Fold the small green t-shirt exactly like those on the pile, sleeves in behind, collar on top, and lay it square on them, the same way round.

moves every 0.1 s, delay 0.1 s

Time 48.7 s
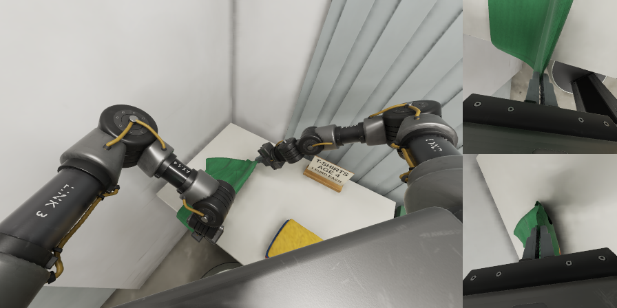C551 R529667375457581539567558454004e608572335 L474666296483598511581521445004e445563315 E485552

R513515491499500498500 L513516491497500495500e491528494
R513516490499500498500 L512517491498500495500e490526495
R512515491499500498500 L512516491498500495500
R514515491499500498500 L514515491497500496500
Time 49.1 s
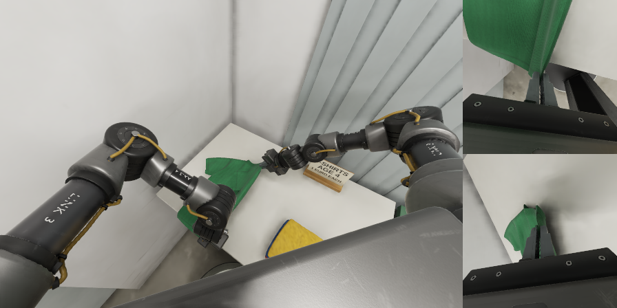C551 R534673372459583537569555453004e611574333 L480673292489599508582514444004e443572313 E485552

R515516490 L515515490497500496500e496522493
R514515490499500499500 L514515490497500496500e493527491
R514515490498500498500 L513515490498500496500e495524491
R513514491 L514514490498500496500e500519492
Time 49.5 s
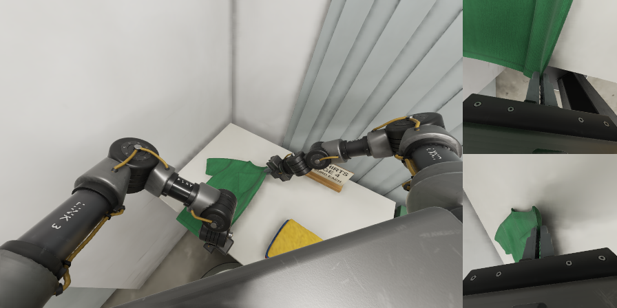C551 R540679368460584536570553452004e612577331 L485679288494600504582507444004e441581310 E485552

R514514490499500498500 L514514490498500496500e500520491
R515514490 L514514490498500497500e498524489
R512511492499500499500 L512511492499500498500e499520490
R509508494 L508508494499500498500e501511494
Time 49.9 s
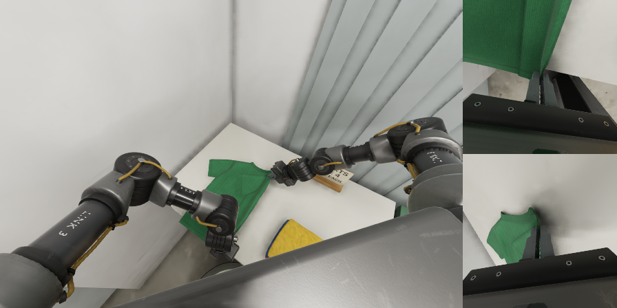C551 R546685364462586535571551451004e614579328 L491685284499600501582502443004e441590306 E485552

R504504497 L504504496e501504498
hold
R500500500 L500500500
hold
L500500500
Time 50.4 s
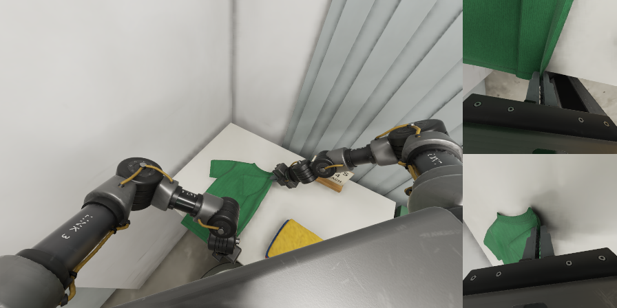C551 R548687363463586534571550451004e615580327 L493687283500600501582500443004e442593305 E485552

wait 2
R500500500500500499512 L500500500500500500512
hold
R499499500500500500500
hold
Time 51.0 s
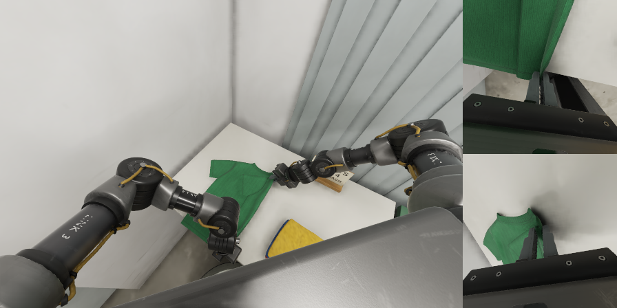C551 R548687363463586534572550451016e615580327 L493687283500600501582500443004e442593305 E485552

hold
hold
hold
hold
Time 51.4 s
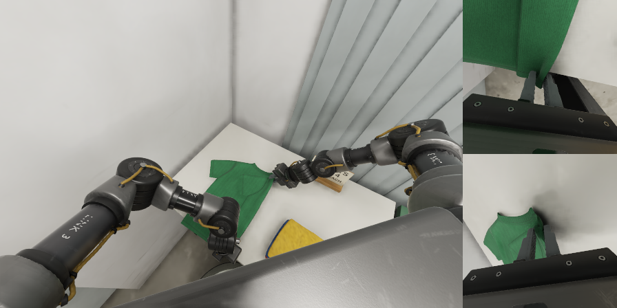C551 R548687363463586534571550451016e615580327 L493687283500600501582500443016e442593305 E485552

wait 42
R500500500500500500504 L500500500500500500504
R503498498 L502498498
R506494495500500500518 L505495496500500500518
R509485493500500499500 L505487496
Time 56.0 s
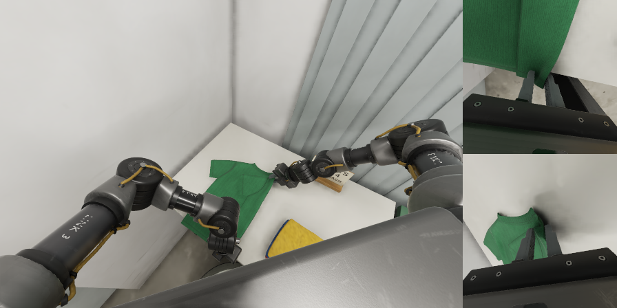C551 R548686363463586534571550451020e616580327 L493687283500600500582500443020e442593305 E485552

R508476493499500499500 L503479499
R504470494498500497500e510477500 L497473505
R497468494497500496500e504476505 L490472511
R491470495497500495500e497479510 L484476515e485475512
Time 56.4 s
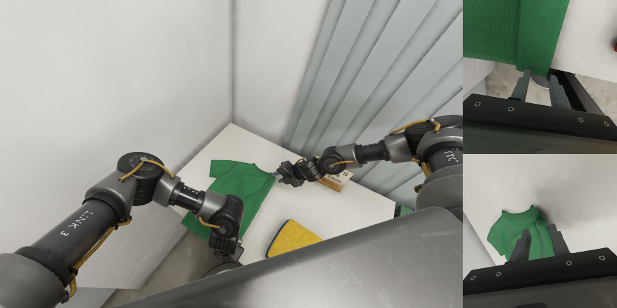C551 R551678361465587533572548450034e620574326 L494679283500600501582500443034e443588307 E485552

R488475496496500495500 L482484517e485473512
R486480498496500495500 L481489518e483475510
R483482501496500495500 L481491519
R480483503496500494500 L478492520
